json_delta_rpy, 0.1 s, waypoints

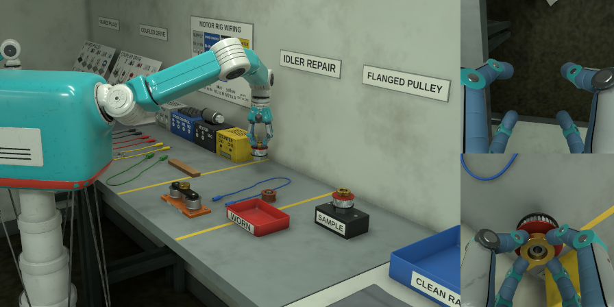R 337 -633 99, -1 0 -100, 70 71 -1, 29, tips 0 -21 122, 21 0 122, 0 21 123, -21 0 122. L 418 262 163, 0 1 -100, -99 -10 0, 69, tips 0 41 123, 41 0 123, 0 -41 123, -41 0 123. Base. Camera -1425 -765 649, 94 12 -32, 13 -99 1

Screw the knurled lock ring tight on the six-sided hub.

{"right": {"position": {"x": 1.5, "y": 0.6, "z": -27.3}, "grip": 0.11, "thumb": {"thumb_x": -1.0, "thumb_y": 27.0, "thumb_z": -16.1}, "index": {"index_x": -36.1, "index_y": 2.0, "index_z": -27.0}, "middle": {"middle_x": -4.0, "middle_y": -39.1, "middle_z": -31.0}, "ring": {"ring_x": 39.0, "ring_y": 2.0, "ring_z": -31.0}}, "left": {"position": {"x": -0.1, "y": 0.1, "z": 0.1}, "rotation": {"roll": 0.1, "pitch": 0.1, "yaw": 0.0}, "grip": 0.56, "thumb": {"thumb_x": 0.0, "thumb_y": 0.4, "thumb_z": -0.2}, "index": {"index_x": 0.5, "index_y": 0.0, "index_z": -0.2}, "middle": {"middle_x": 0.0, "middle_y": -1.5, "middle_z": -0.4}, "ring": {"ring_x": -0.3, "ring_y": 0.0, "ring_z": 0.0}}, "base": {"forward": 0.2, "left": 0.0, "turn_left": 0.0}}
